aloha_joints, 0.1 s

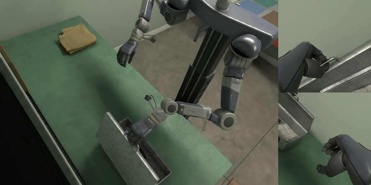R joints 97 92 -115 135 31 -28 55, 389 -243 1173, 24 9 -97, 93 26 26, 39, tips 15 20 124, 21 74 125, 4 74 126, -13 74 122, -27 77 109. L joints 38 45 -72 89 1 -52 47, 651 136 1141, 45 -2 -89, -89 4 -45, 0, tips 15 -43 122, 20 -52 124, 4 -51 123, -13 -53 122, -28 -59 109. Torso joints 795. Base. Camera 934 405 2041, -43 -41 -80, -77 63 10
[0.657, 0.787, -1.250, 1.556, 0.023, -0.907, 0.823, 0.00, 0.015, -0.043, 0.122, 0.020, -0.052, 0.124, 0.004, -0.051, 0.123, -0.013, -0.053, 0.122, -0.028, -0.059, 0.109, 1.688, 1.608, -1.999, 2.357, 0.546, -0.494, 0.965, 0.41, 0.015, 0.020, 0.124, 0.021, 0.074, 0.125, 0.004, 0.074, 0.126, -0.013, 0.074, 0.122, -0.027, 0.077, 0.109, 0.795, 0.000, 0.000, 0.000]

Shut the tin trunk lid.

[0.721, 0.719, -1.286, 1.633, -0.036, -0.910, 0.818, 0.00, 0.018, -0.067, 0.110, 0.020, -0.040, 0.118, 0.004, -0.049, 0.122, -0.012, -0.049, 0.120, -0.027, -0.058, 0.109, 1.695, 1.604, -2.003, 2.361, 0.540, -0.494, 0.963, 0.40, 0.015, 0.020, 0.124, 0.021, 0.074, 0.125, 0.004, 0.073, 0.126, -0.013, 0.074, 0.122, -0.027, 0.076, 0.109, 0.796, 0.000, 0.000, 0.000]
